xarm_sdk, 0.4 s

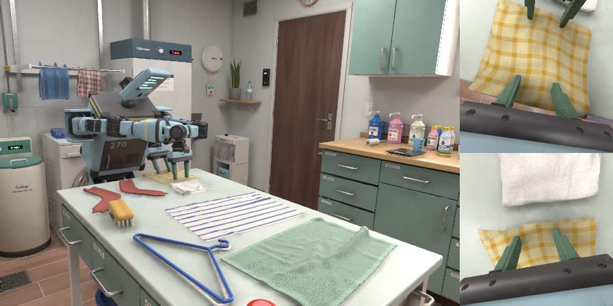R 663 25 880, 11 1 -99, 7 -100 0, 55. L 525 11 881, 55 5 -83, 7 -100 -1, 55. Base. Camera 1949 -785 1300, -74 64 -20, 65 76 3
right.set_servo_cartesian([663.0, 24.7, 879.9, 179.9, -6.3, 4.3])
right.set_gripper_position(426)
left.set_servo_cartesian([524.8, 10.8, 880.9, -179.3, -33.8, 3.7])
left.set_gripper_position(421)
base.move(0.0, 0.0, 0.0)

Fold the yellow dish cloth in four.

right.set_servo_cartesian([661.4, 25.3, 874.9, 179.9, -6.4, 4.3])
left.set_servo_cartesian([526.4, 10.5, 876.6, -179.4, -33.8, 3.8])
base.move(0.1, 0.0, 0.0)
